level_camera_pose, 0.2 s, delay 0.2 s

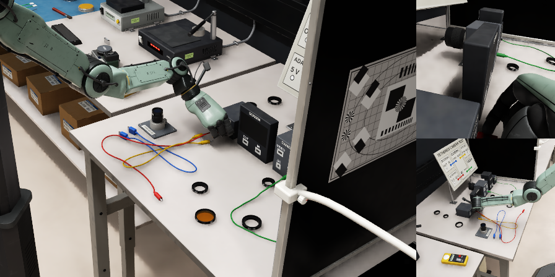R 106 1075 1667, 40 88 24, 51 0 -86, 0, tips 21 43 128, 25 67 131, 8 54 75, -14 52 67. Base. Camera 1098, 3 55 83, 100 -5 0
R526769667540588524551500414000t500500500i500500500m500500500r500500500 B500500500

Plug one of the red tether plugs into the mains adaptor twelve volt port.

R528769667540588524551500414000t506520489i505480486
